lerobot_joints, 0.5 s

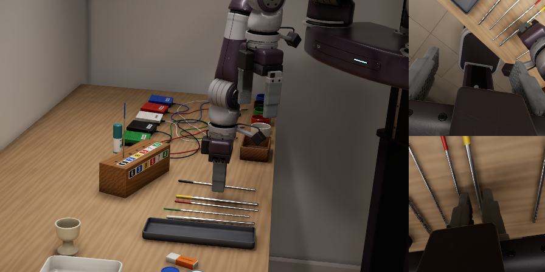R joints -22 68 23 74 -1 15 57, 441 -35 845, 0 0 -100, -55 -83 0, 17. L joints -11 28 21 99 0 33 11, 445 113 1085, 0 0 -100, 0 -100 0, 94. Torso joints 876. Camera 1167 1272 1467, -44 -84 -32, -89 44 6
{"right_j1.pos": -22.2, "right_j2.pos": 67.7, "right_j3.pos": 23.2, "right_j4.pos": 74.1, "right_j5.pos": -0.7, "right_j6.pos": 14.7, "right_j7.pos": 56.6, "right_grip.pos": 18, "left_j1.pos": -11.3, "left_j2.pos": 27.7, "left_j3.pos": 20.9, "left_j4.pos": 98.8, "left_j5.pos": -0.1, "left_j6.pos": 32.6, "left_j7.pos": 11.3, "left_grip.pos": 100, "t1.pos": 875.6}

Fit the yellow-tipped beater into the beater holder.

{"right_j1.pos": -21.9, "right_j2.pos": 74.1, "right_j3.pos": 22.5, "right_j4.pos": 68.9, "right_j5.pos": -0.7, "right_j6.pos": 14.2, "right_j7.pos": 56.3, "right_grip.pos": 18, "left_j1.pos": -11.3, "left_j2.pos": 27.7, "left_j3.pos": 20.9, "left_j4.pos": 98.9, "left_j5.pos": -0.1, "left_j6.pos": 32.6, "left_j7.pos": 11.3, "left_grip.pos": 100, "t1.pos": 875.6}
